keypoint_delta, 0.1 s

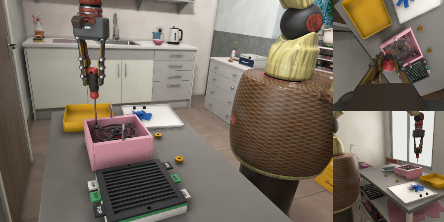R -213 196 718, 0 100 -1, 100 0 -9, 29. Camera 434, 3 37 93, 100 -7 0

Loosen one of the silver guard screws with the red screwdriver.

R500502499511499480487500521
